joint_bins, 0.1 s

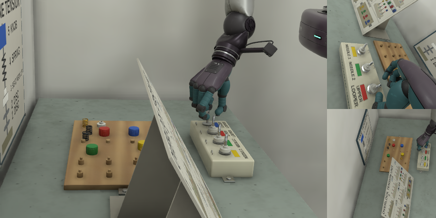R joints 36 58 11 131 -62 -31 -20, 347 -1 63, 0 0 -100, 64 77 0, 19, tips 17 23 107, 17 70 108, 6 44 74, -10 40 66, -21 39 58. Torso joints 842. Base. Camera 511 1062 423, -4 -95 -30, -100 3 5

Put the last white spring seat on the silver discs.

126 125 130 123 141 130 135 50 128 128 128 128 128 128 128 128 128 128 128 128 128 128 129 128 128 128 128
